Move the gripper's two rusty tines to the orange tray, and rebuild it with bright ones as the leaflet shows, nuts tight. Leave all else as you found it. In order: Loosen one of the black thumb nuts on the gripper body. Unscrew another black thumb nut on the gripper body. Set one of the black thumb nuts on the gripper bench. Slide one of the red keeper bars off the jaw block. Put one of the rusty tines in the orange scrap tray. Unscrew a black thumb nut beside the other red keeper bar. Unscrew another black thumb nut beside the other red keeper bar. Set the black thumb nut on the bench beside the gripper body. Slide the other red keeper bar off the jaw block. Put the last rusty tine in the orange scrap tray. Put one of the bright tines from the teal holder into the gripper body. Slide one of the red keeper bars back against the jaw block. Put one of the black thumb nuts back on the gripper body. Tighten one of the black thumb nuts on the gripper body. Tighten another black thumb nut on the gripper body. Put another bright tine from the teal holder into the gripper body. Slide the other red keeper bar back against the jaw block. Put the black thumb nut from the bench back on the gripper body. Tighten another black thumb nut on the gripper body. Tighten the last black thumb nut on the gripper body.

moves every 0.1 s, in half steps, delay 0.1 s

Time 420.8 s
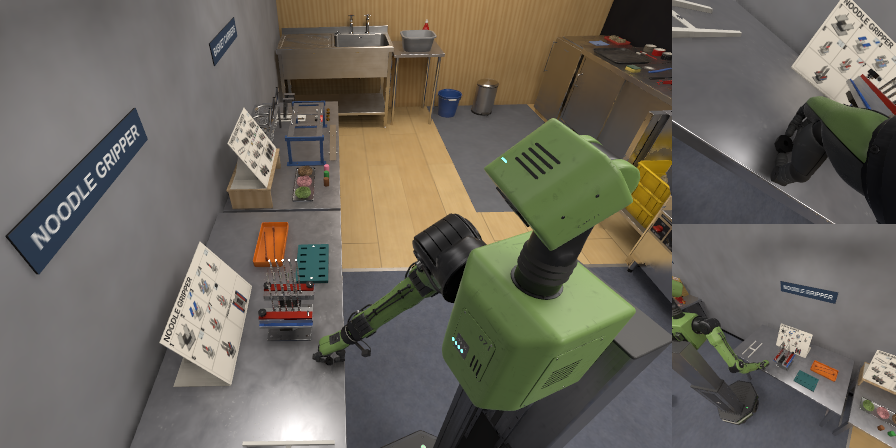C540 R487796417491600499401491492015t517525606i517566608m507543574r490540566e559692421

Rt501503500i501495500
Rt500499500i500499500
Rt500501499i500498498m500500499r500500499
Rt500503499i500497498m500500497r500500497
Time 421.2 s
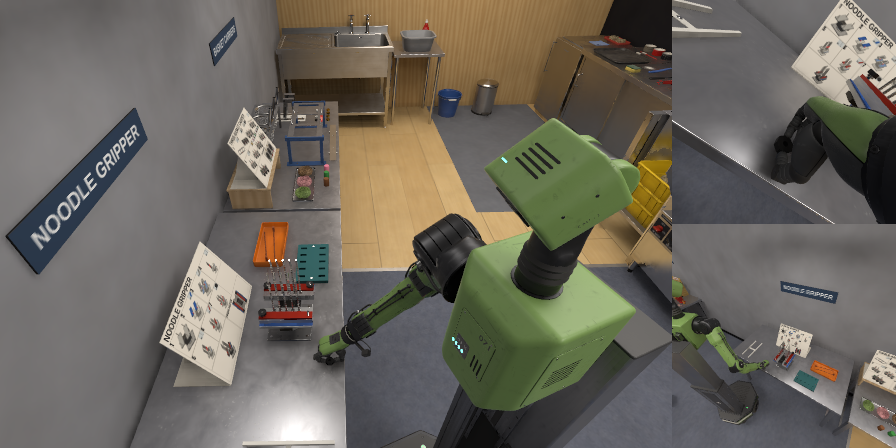C540 R487796417491600499401491492014t517525606i518565608m507543574r490540566e559692421

R500496500
R499490498t500504499i500496499m500500497r500500497
R500484500m500500497r500500497
R500482500500498500500m500500497
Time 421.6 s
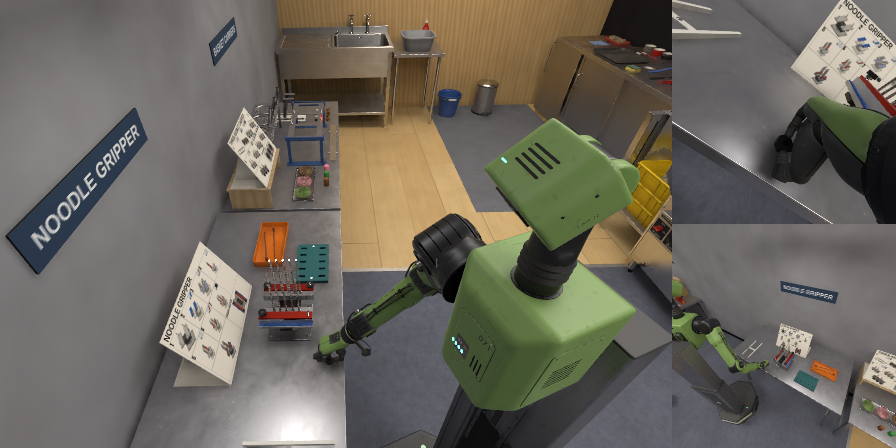C540 R487794417491600499401491492012t517527607i518565608m507544570r490540562e560691423

R500478500i501495499m500500497r500500497
R502476499500498500500
R502478499500498500500m500500497r500501498
hold
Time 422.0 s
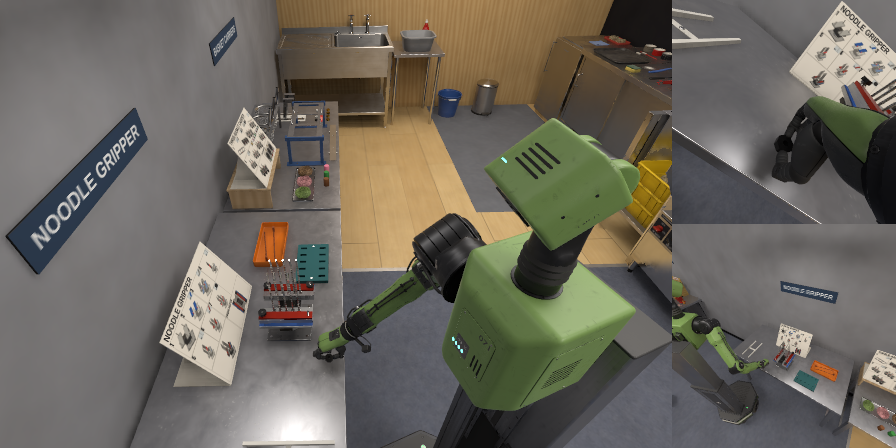C540 R487790417491600499401491490012t517527607i518565608m507544566r490540559e562689426

R499496498
Rm500501499r500501499
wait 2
R493488500499512494500
R483474499496524489500
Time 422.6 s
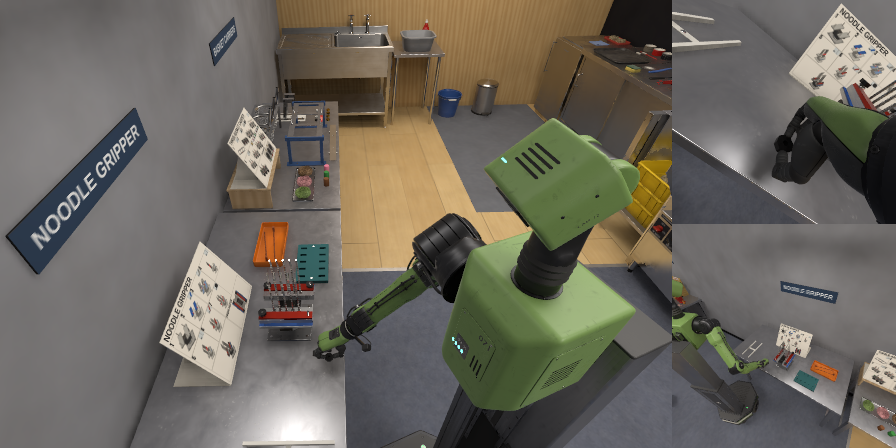C540 R487789417493600499401493493013t517527607i518565608m507544564r490542557e562688427

R475464501495536484500
R474462506495542484500
R474460511496546486500
R474458515500546488500
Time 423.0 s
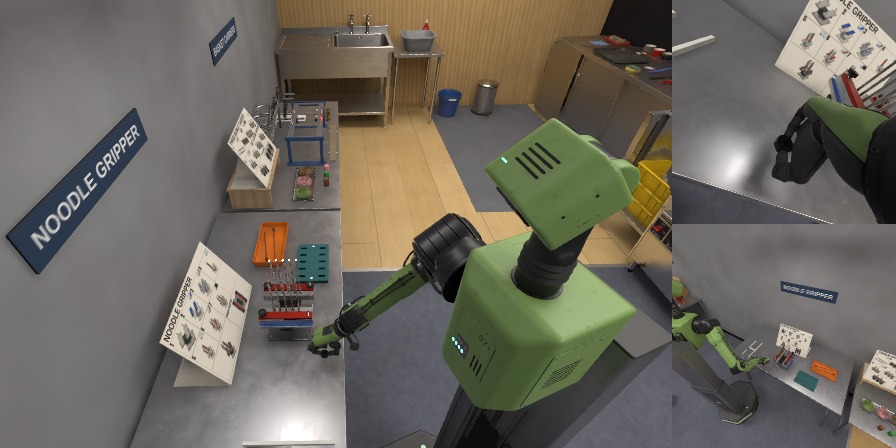C540 R482782418502600496402502517013t517527607i518565608m507545564r490542557e560686431

R477454516501548490500
R478450518502548492500
R482448517504548495500
R484446521505548497500
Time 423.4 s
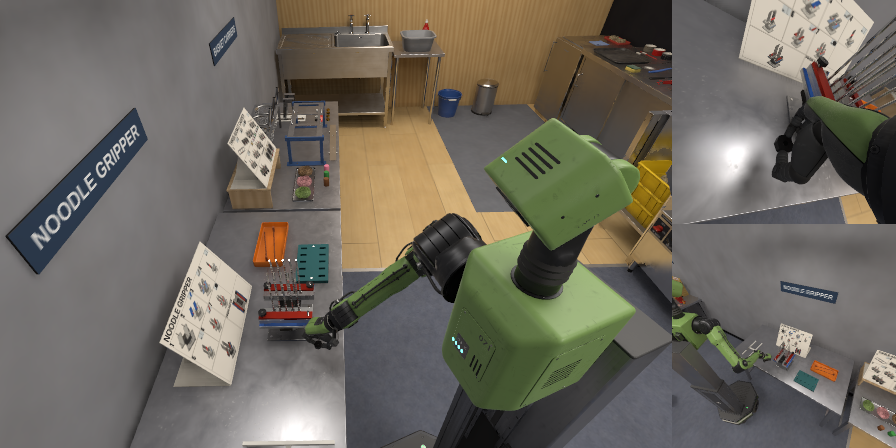C540 R478773421506600495413508549013t517527607i518565608m507545564r490542557e556683434

R488444523507548500500
R489444525508546502500
R491446528509546504500
R490452534512546505500
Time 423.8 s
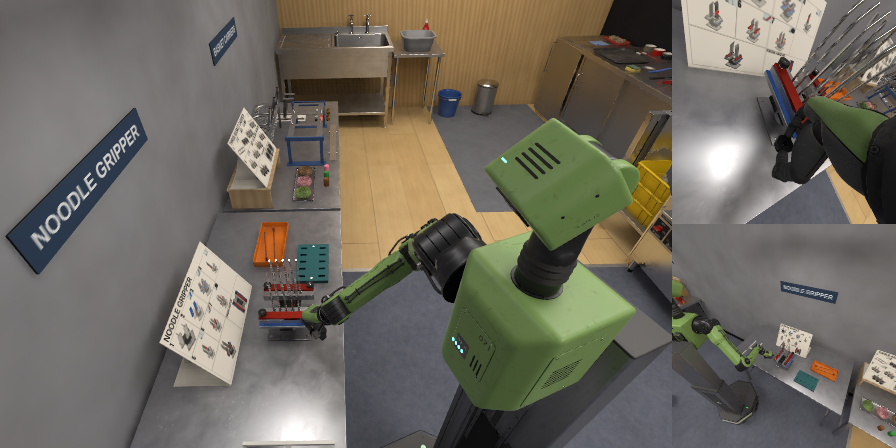C540 R476760427504600498438504578013t517527607i518565608m507545564r490542557e552681437

R488460539513546506500
R486468543511546507500
R485480549511542507500
R483488550510538508500
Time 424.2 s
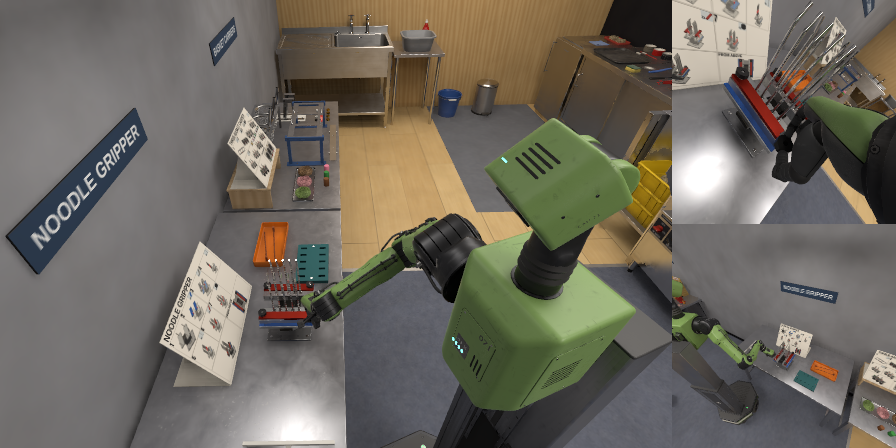C540 R473754435500600505463496593013t517527607i518565608m507545564r490542557e546681437

R486498543509530507500
R491502531505522504500
R496504516503516501500
R499506505500514500500
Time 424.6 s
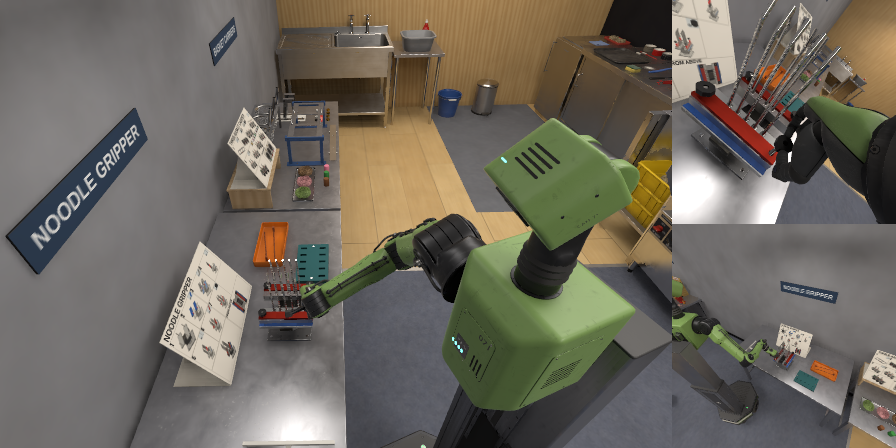C540 R471754443498600510482490598013t517527607i518565608m507545564r490542557e542682436

R500506500500512500500
R502506499500512500500
R502506499500512500500
R499508498500510500500
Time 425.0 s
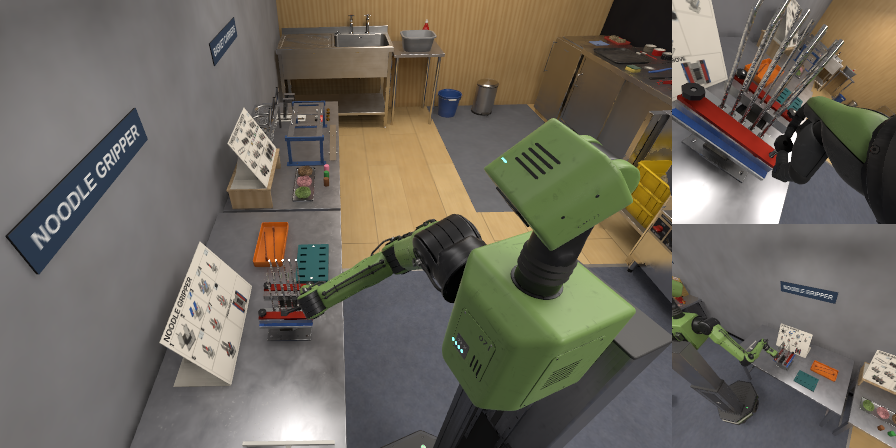C540 R471755443499600510492490599013t517527607i518565608m507545564r490542557e541684433

R500506500500510500500
R500506500500510500500
hold
hold
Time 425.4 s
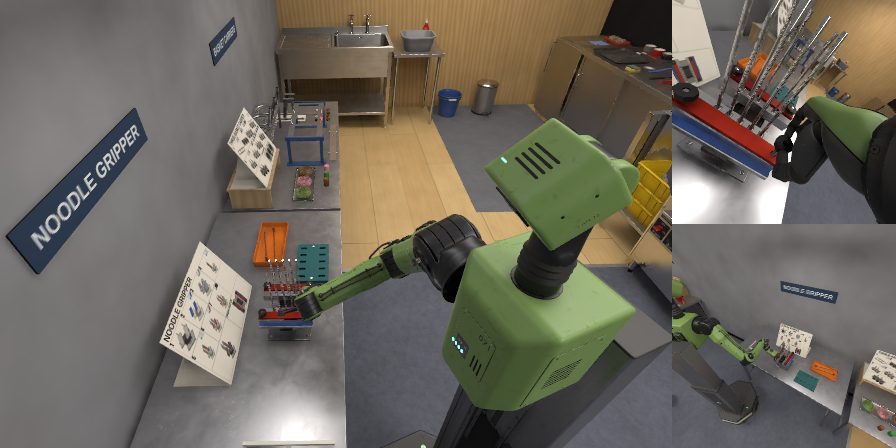C540 R471757443499600510498490600013t517527607i518565608m507545564r490542557e539685431

hold
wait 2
R502500499500502500500
R501502497500504500500
R501504497500506500500
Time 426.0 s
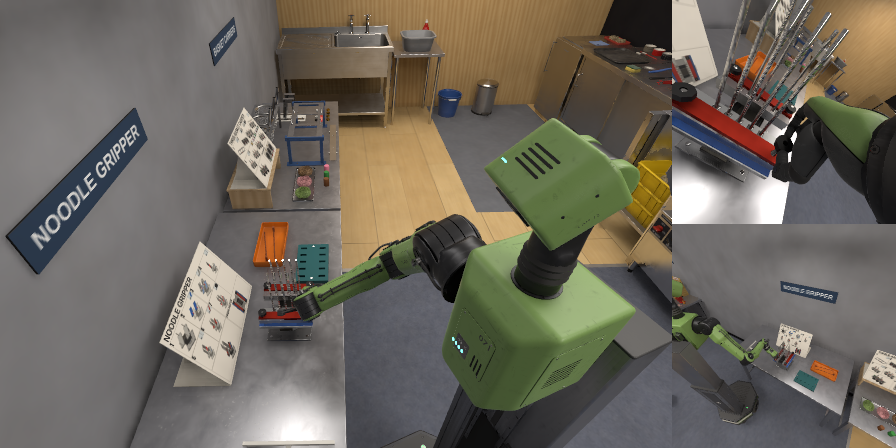C540 R471757443499600509500491600013t517527607i518565608m507545564r490542557e539686431

R499504498500506500500
R500504500500506500500
R500504500500506500500
R502504499500506500500
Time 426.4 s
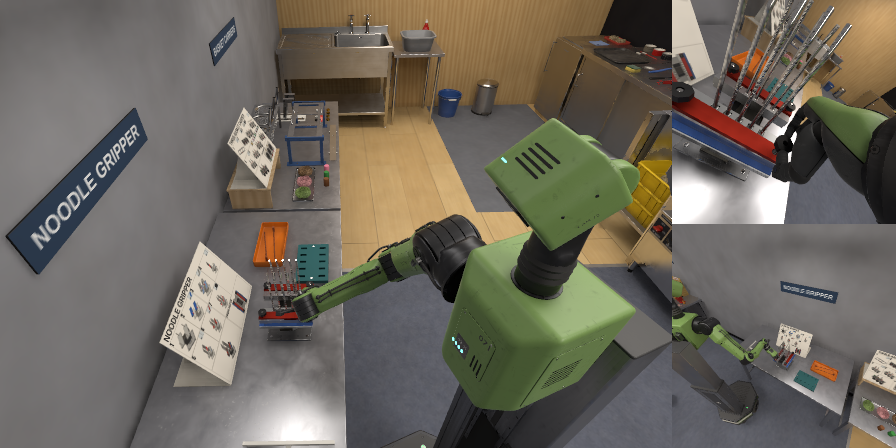C540 R471758442500600509504491599013t517527607i518565608m507545564r490542557e538687429

R500502500500506500500
R500504500
R499504498500504500500
R502504499500506500500
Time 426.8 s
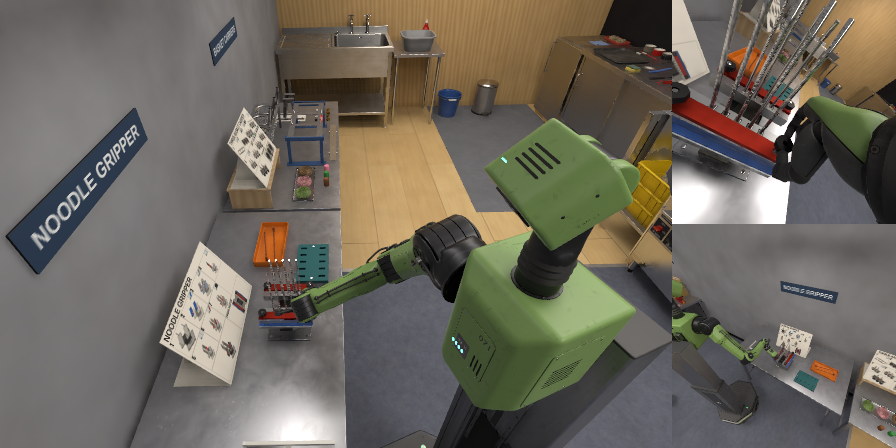C540 R471759442500600509508491599013t517527607i518565608m507545564r490542557e537687428

R500504500500506500500
R500506500500506500500
R499504498500506500500
R502504499500506500500
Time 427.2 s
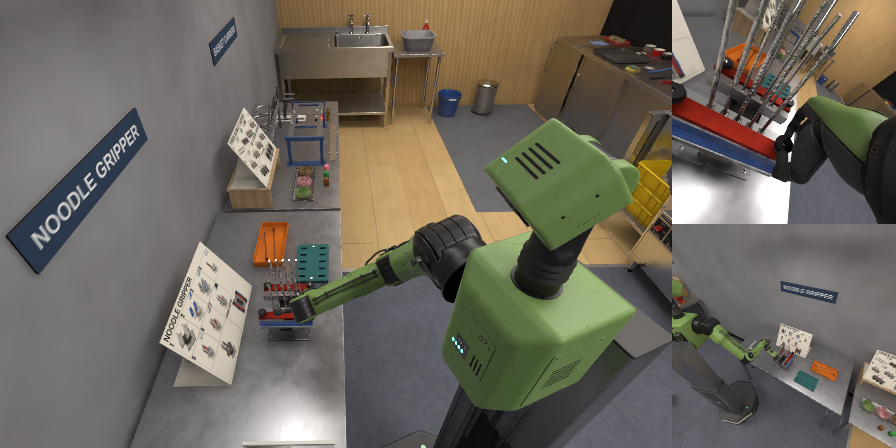C540 R471760442501600509512491599013t517527607i518565608m507545564r490542557e536688427

R502504499500506500500
R500504500500506500500
R500504500500504500500
hold
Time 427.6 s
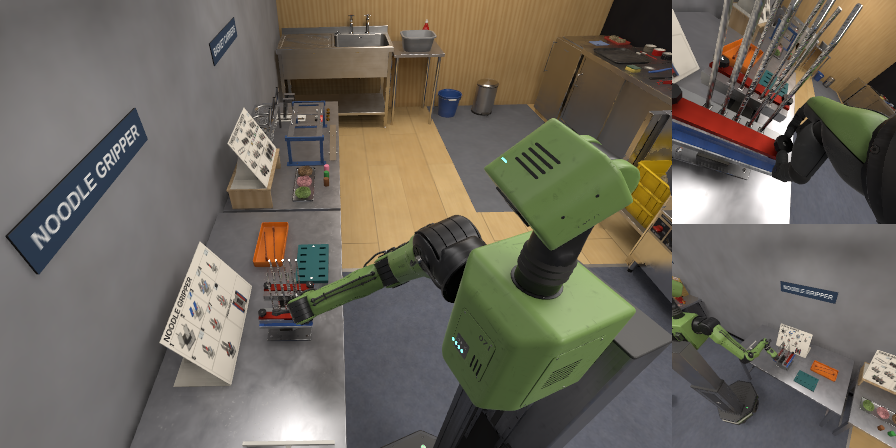C540 R471761442501600509515491598012t517527607i518565608m507545564r490542557e535689426

R500502500500502500500
R500500500
hold
Rt501502499i501496499
Rt500501500i500499500
Rt500499500i500501500
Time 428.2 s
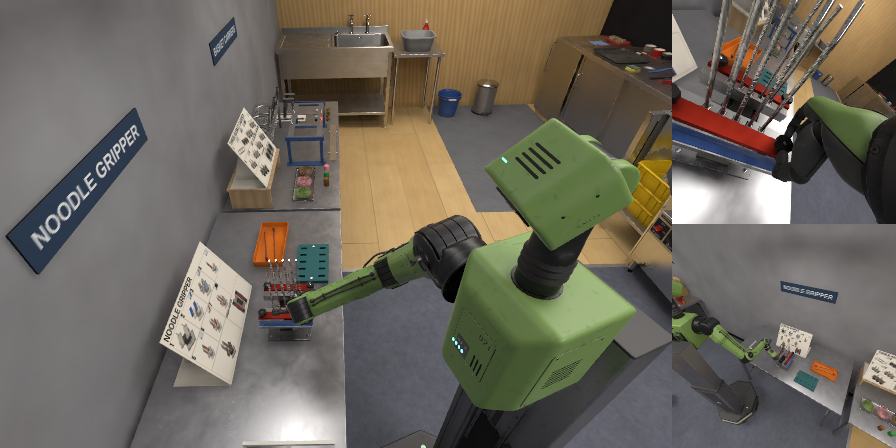C540 R471761442501600509516491598014t517527607i518567609m507545564r490542557e535689426

Rt500497500i500502500
Rt499496500i499503499
Rt499495500i499504500
Rt499494500i499508499m500499504r500499504
Ri499506499m500499507r500499505
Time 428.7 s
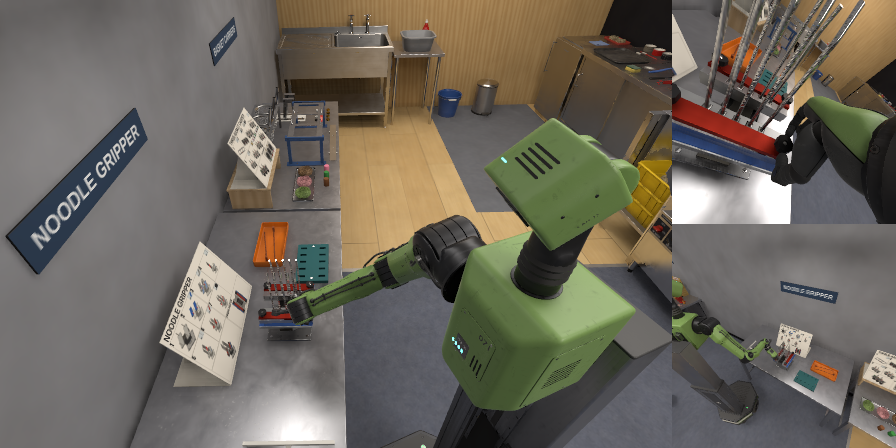C540 R471761442501600509516491598023t516520607i517573608m507544566r490541559e535689426

Rm500499507r500499506
Rm500500505r500499505
R500498500500498500500m499500503
R500490500500488500500
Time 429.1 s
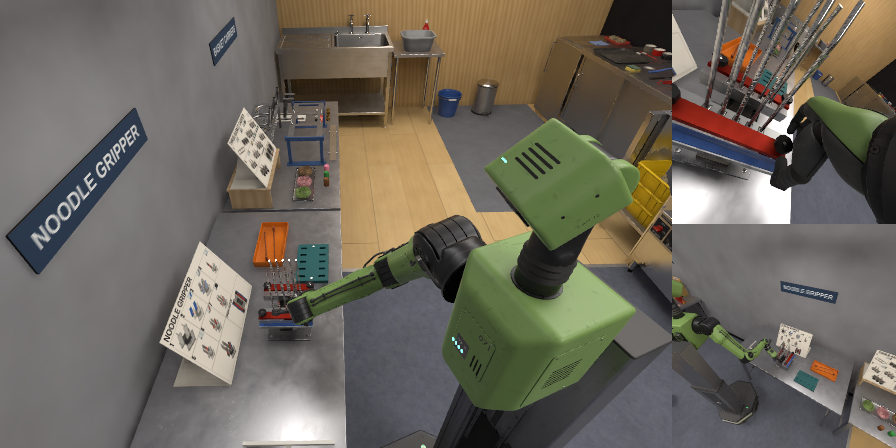C540 R471760442501600509515491598025t516519607i516575608m506543573r490540565e535689426

R500480500500480500500m500500501r500500501
R503476501500474500500m500500501
R502476499501474502500
R500480500501476502500
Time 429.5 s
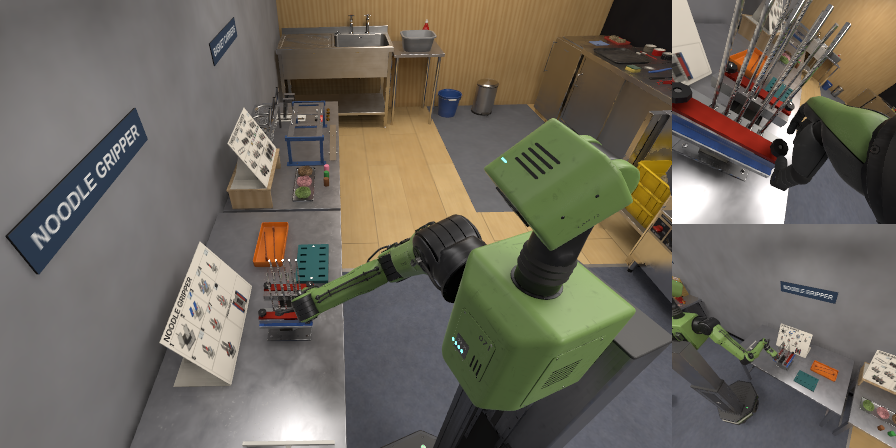C540 R471756442499600510499490600025t516519607i516575608m506543574r490540566e539685431

R498484501500482500500
R500492500502490499500
R500496500500496500500
hold
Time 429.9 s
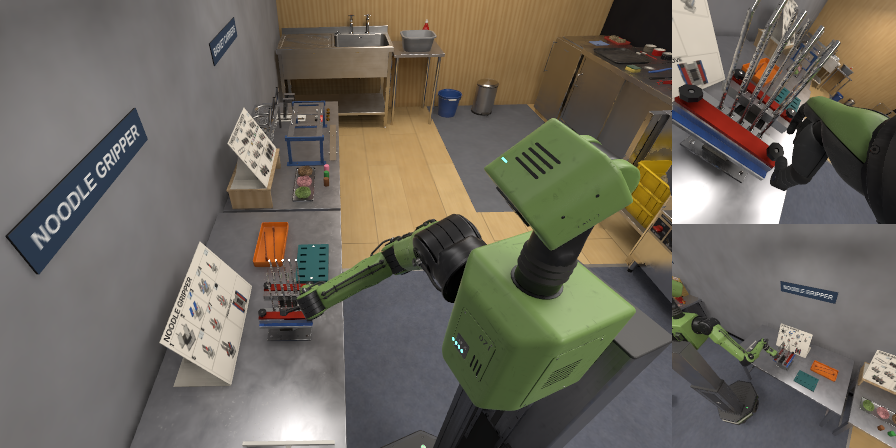C540 R471754443498599510491490599025t516519607i516575608m506543574r490540566e541683434

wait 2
Rt501500501i500501502m500500501
Rt501496508i500507510m500501511r500499505
Rt503486515i501519516m499514534r499501525
Rt500475515i503524513m498537546r497527550
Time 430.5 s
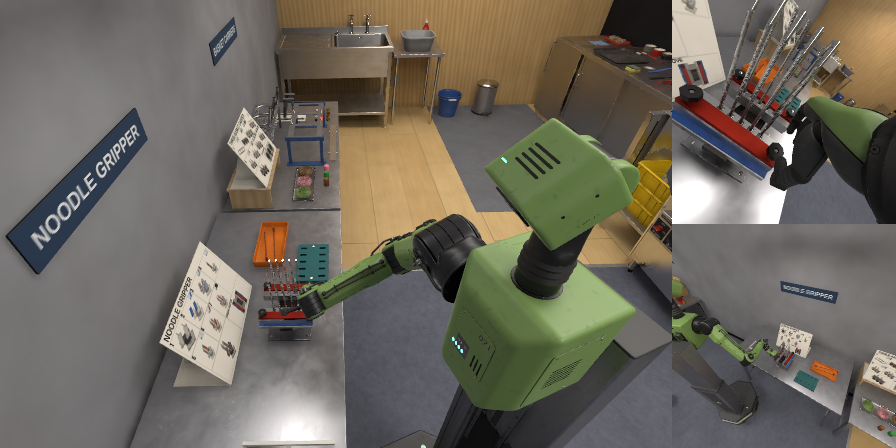C540 R471754443498599510491490599030t517516612i516580615m506543581r490539569e541683434

Rt499474508i505518506m498557537r497555550
Ri502508502m499544517r498564528
Rt498493499i502505500m500526502r500538506
Rm500512499r500519497
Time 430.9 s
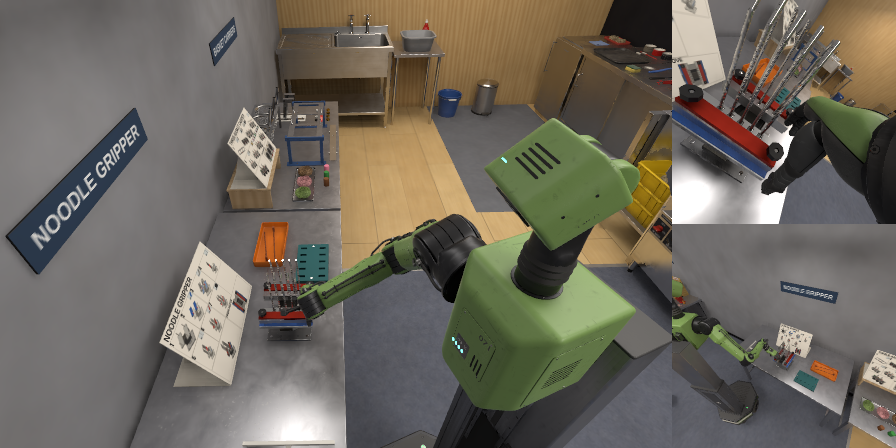C540 R471754443498599510491490599096t516489623i520603625m504598626r487596624e541683434

Rt499499500
R502500499
R522500489499492498500
R548502479497482495500
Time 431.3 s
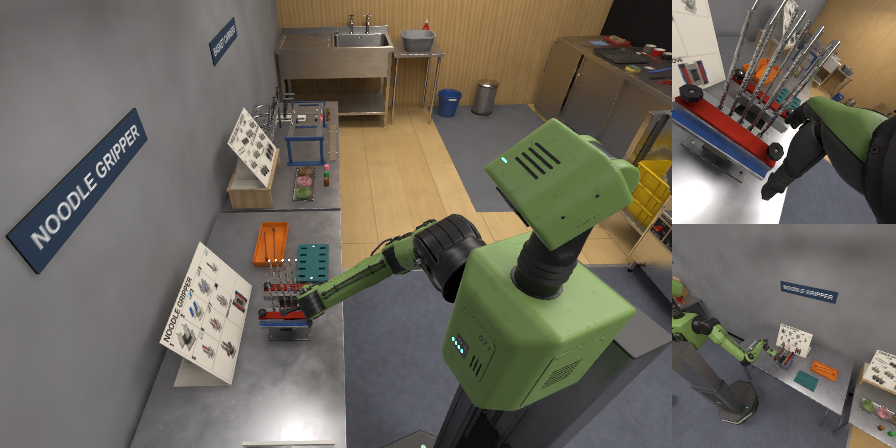C540 R472754442498600510489490599096t515487623i521606624m504606625r487607621e542683434

R570506465491472493500
R577508454486466497500
R561510443481466500500
R535510437477470504500
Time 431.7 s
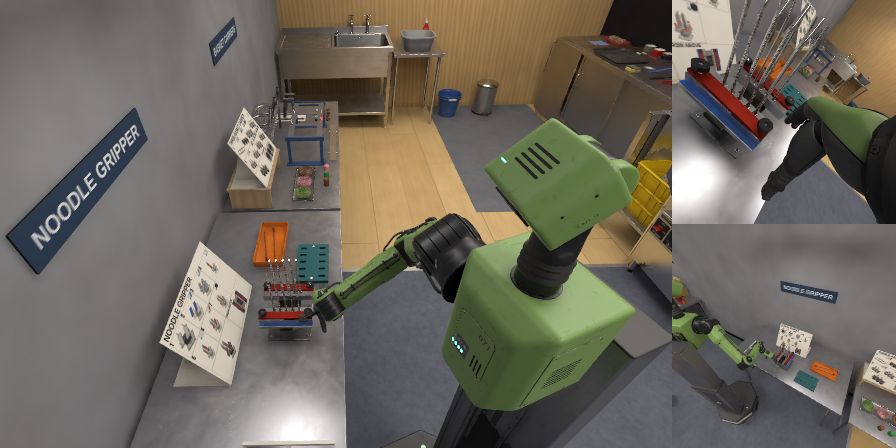C540 R486755433499600501467499595096t515488623i521606624m504606625r487607621e555677440

R511508447481478507500
R499504463485486506500
R497500479493492504500
hold
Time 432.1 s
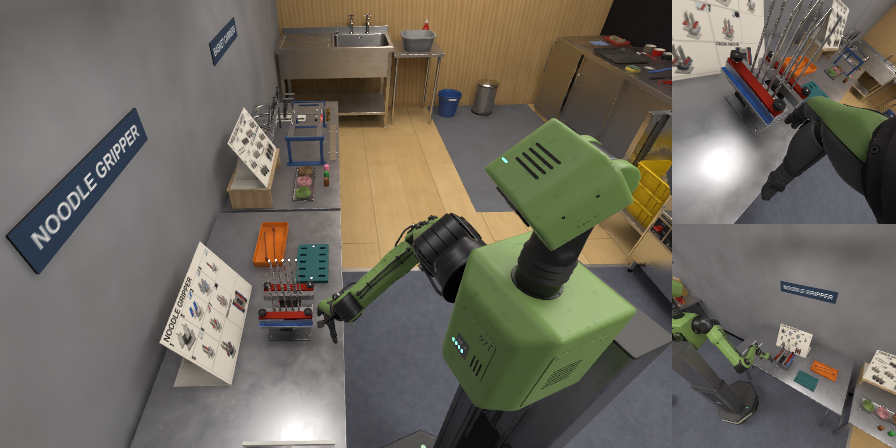C540 R487756425496599491457506590096t515488623i521606624m504606625r487607621e558676441

hold
hold
hold
R491504520501500502500
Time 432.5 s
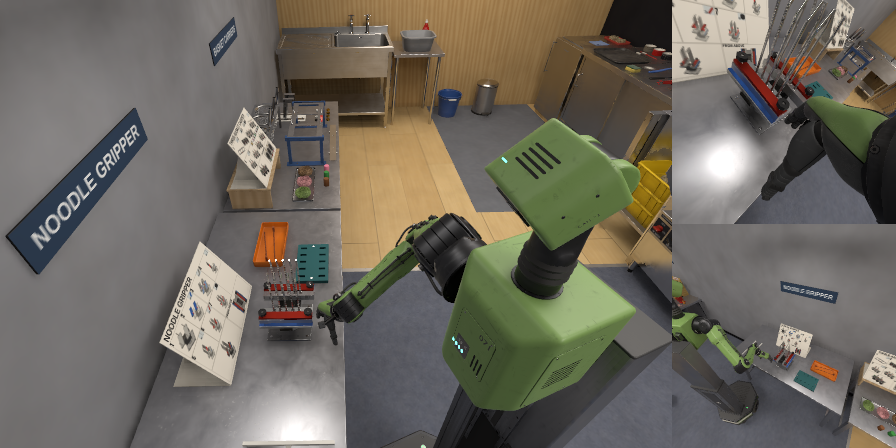C540 R487756424496599490456507590096t515488623i521606624m504606625r487607621e558676441

R477506532505500504500
R451504515
R426500481
R410498458
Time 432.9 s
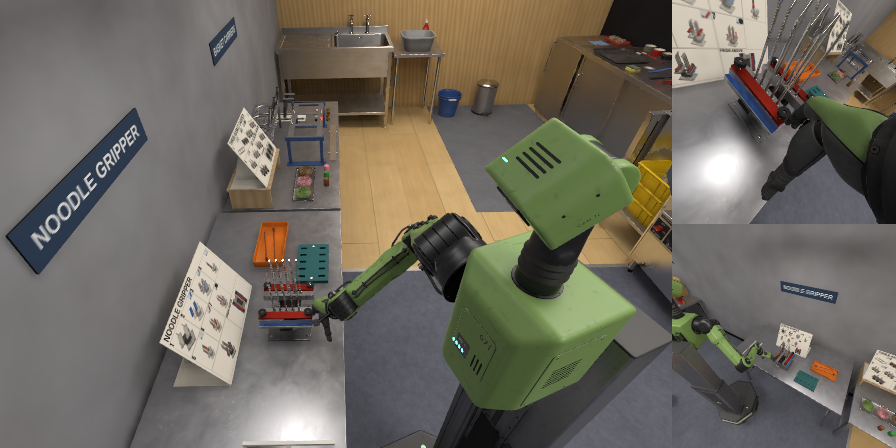C540 R477757426494600493457504590096t515488623i518599626m499603625r487607621e554679439

R410498454497498499500i504509497
R445500458i503506498m507508500
R503506477495494499500i501502500m503505500r505506499
R569506510i501500500m501501500
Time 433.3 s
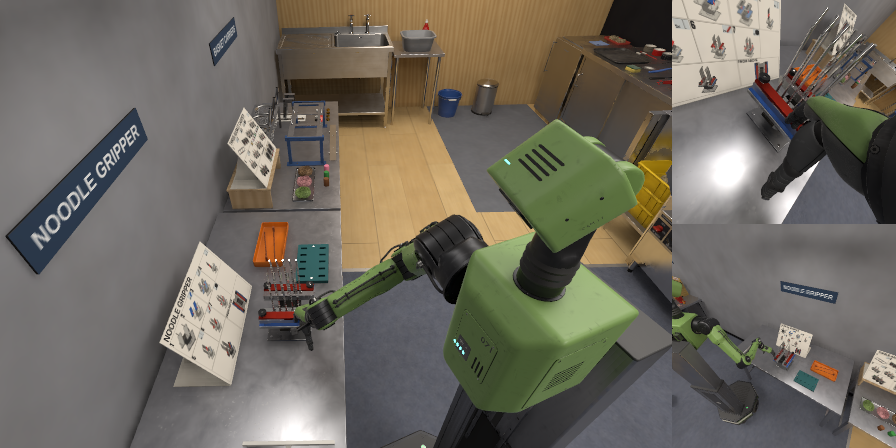C540 R470757419495599490456507590096t515488623i522607624m504607625r487607622e549686432

R601498538500498500500
R582498549503500501500
R533502543504500502500
R470506513
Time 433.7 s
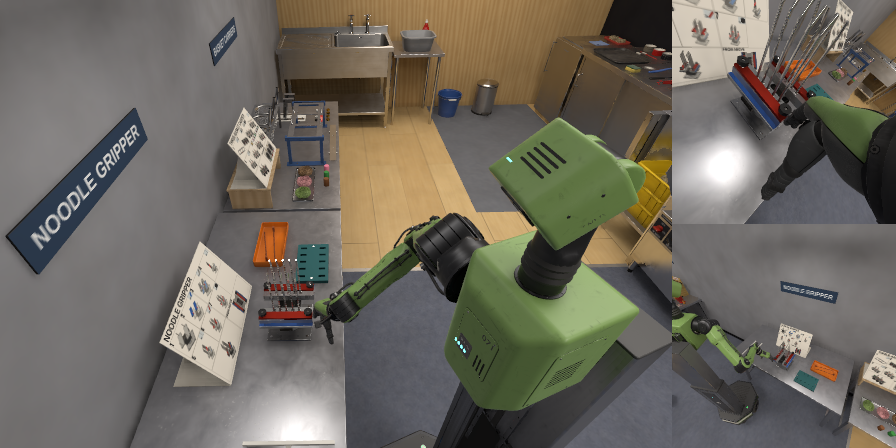C540 R484757429494600492456504590096t515488623i521602625m504607625r488607622e556675442

R428504480i500504499
R412500457
R414496453497498499500i503511497
R445498458i502507498m506509499
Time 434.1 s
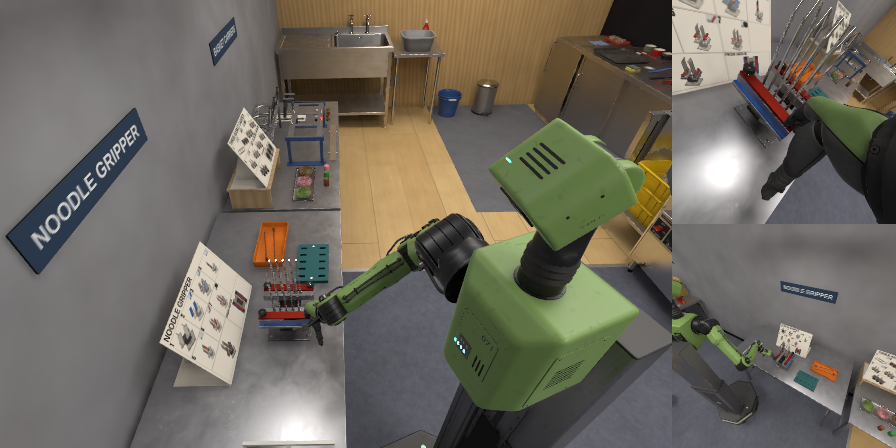C540 R469756421494600492458505590096t515488623i521606624m503605626r486603623e549685433

R500506477495494499500i500501500m503506499r503506498
R566506510m501501500r501502499
R600498536500498500500m500499500
R582498549503500501500
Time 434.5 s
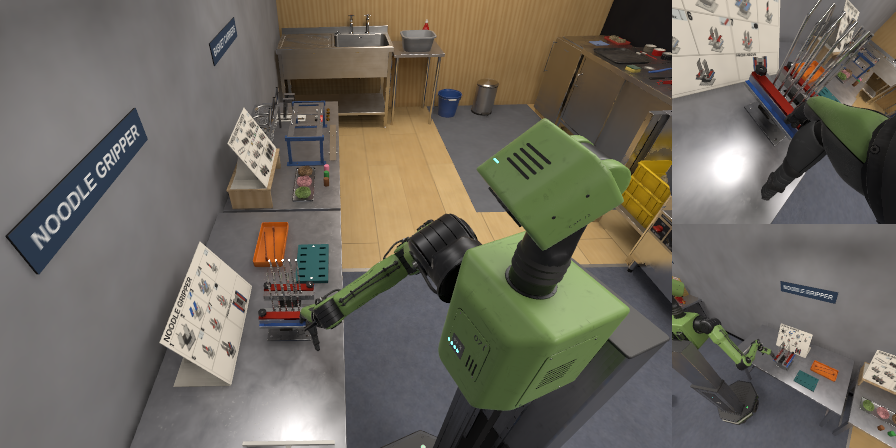C540 R482756424495599491456506590096t515488623i521605625m504607625r488607621e555680437

R533502543504500502500
R469506514
R428504480r500499500
R412500457
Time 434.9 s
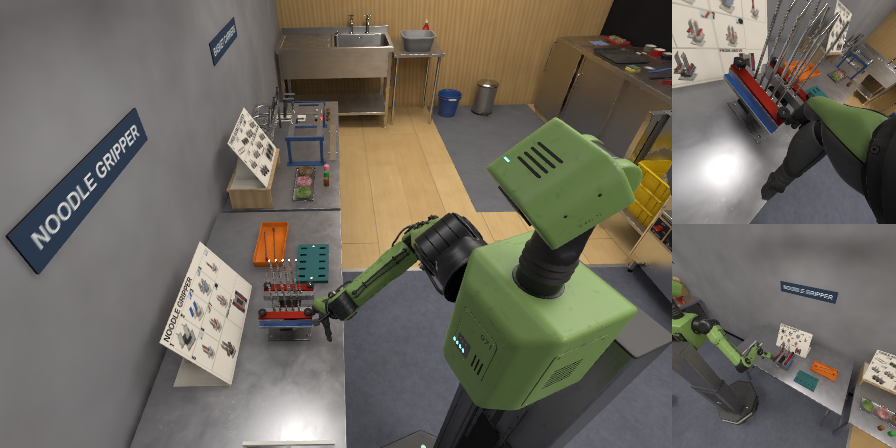C540 R479757427495600493457504590096t515488623i516597626m503606625r488607621e554679439

R411496453497498499500i506510497
R445500458i503507498m507509499r501501500
R503506477495494499500i501503499
R568504509i500502499
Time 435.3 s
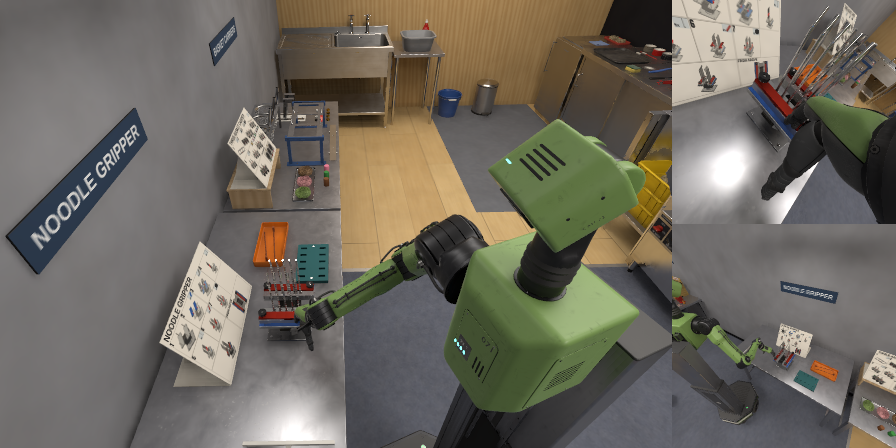C540 R471757420496599490456507590096t515488623i522606624m505607625r487607622e549686431

R600498536
R582498549504500502500m499499501
R533502543
R469506514503500501500
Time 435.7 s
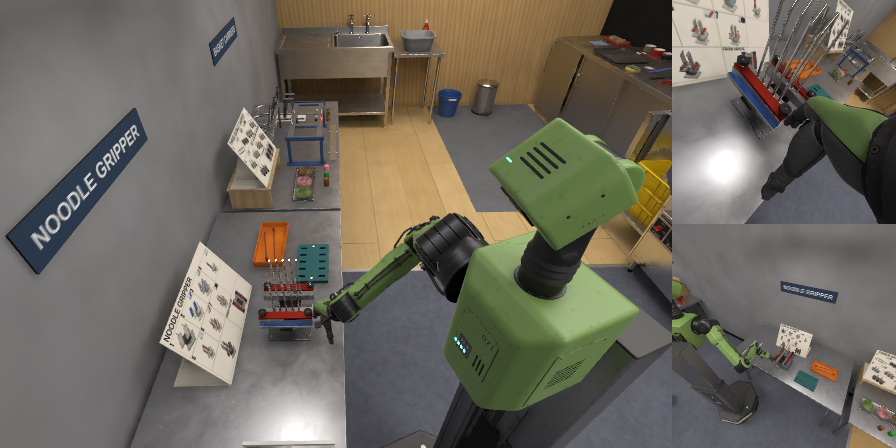C540 R484757429494600492456504590096t515488623i521602625m504606626r487607622e556676442

R428504480i500504499
R412500457
R414496453497498499500i503511497m502502499
R448498459496494500500i502507498m505510499
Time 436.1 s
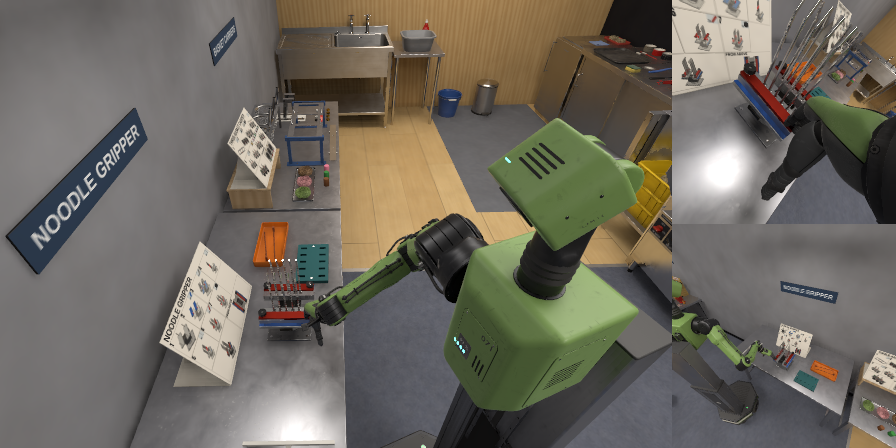C540 R471756422494600493458504591096t515488623i521605624m502602626r484601623e549685433

R503506477495494499500i501501500m503506499
R566506510m501501500r501502499
R599498537500500500500i500498501
R582496549503500501500
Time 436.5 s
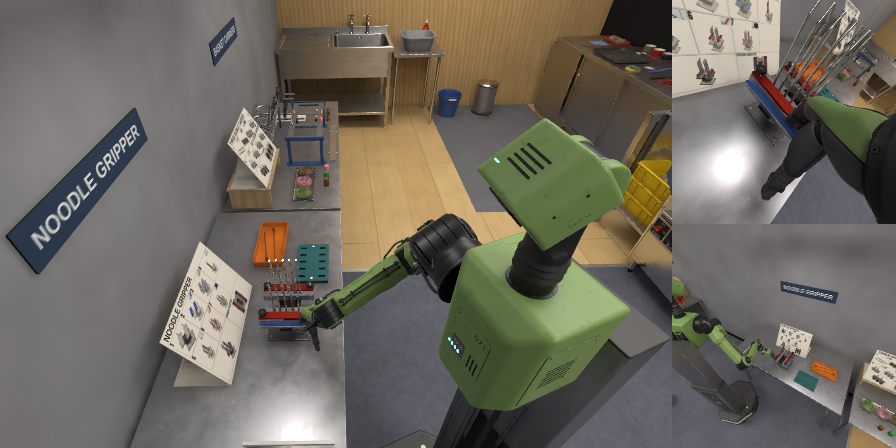C540 R479757423495599491456506590096t515488623i522605624m504607625r487607621e555680437

R533500543504500502500
R469506514
R428506480
R410500458
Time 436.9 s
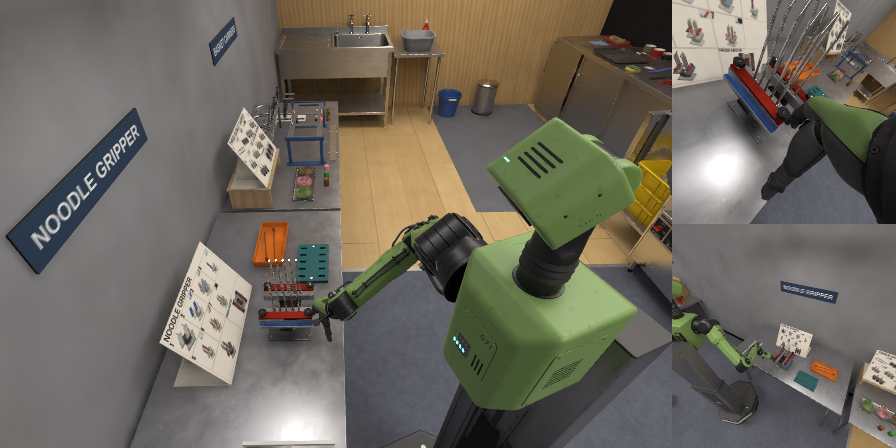C540 R479757427494600493457504590096t515488623i516597626m504606626r487607621e554679438

R411496453497498499500i504510497
R447500457496494500500i502507498m507509499
R502506476495494499500i500502500m503506499
R566506510m500501499
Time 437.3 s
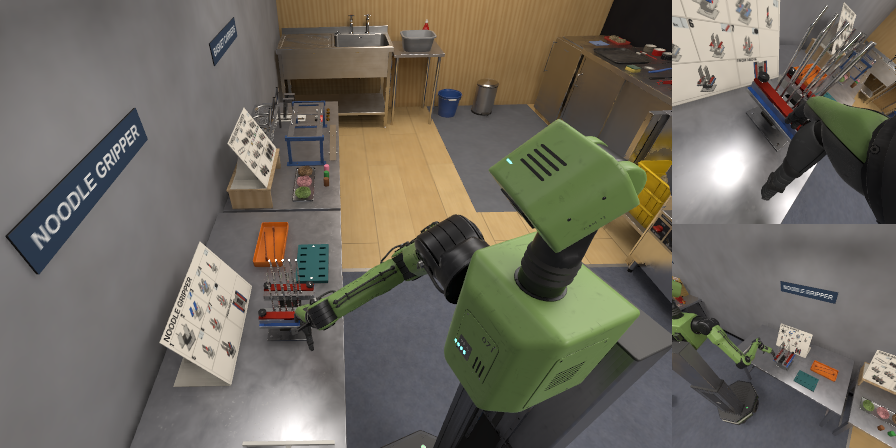C540 R470757420496599491457506590096t515488623i521607624m505607625r487607621e549686431

R598500535
R581498547502498503500m499499500
R533500543504498502500
R470504513i500501500
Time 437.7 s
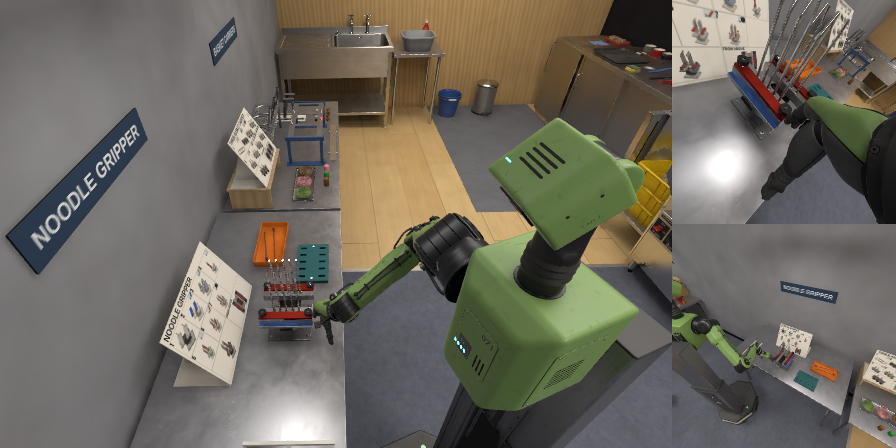C540 R484757428494599492456505590096t515488623i521605624m504606625r487607621e556675442

R428506480
R410502458
R415496455497500499500i504510497
R460500463496496500500i503506498m505510499
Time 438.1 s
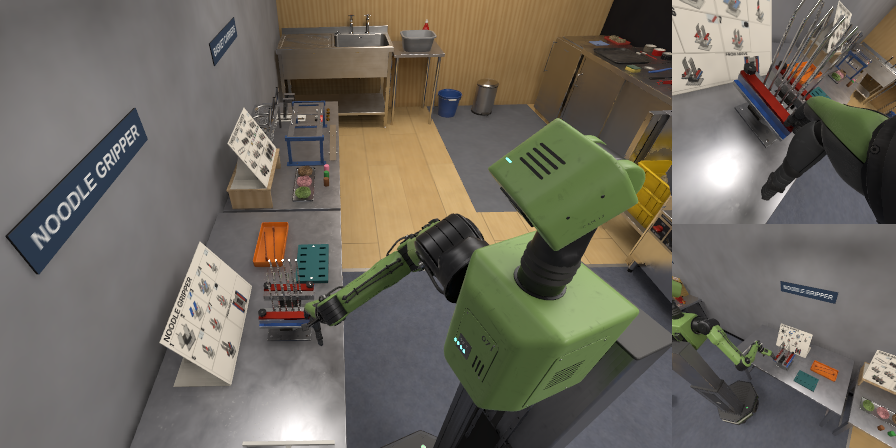C540 R472756422494600493458504591096t515488623i520605624m502602626r483601623e549685433

R524506486495494499500i501501500m503506499
R585506517m501501500
R606498537
R577496529500500500500
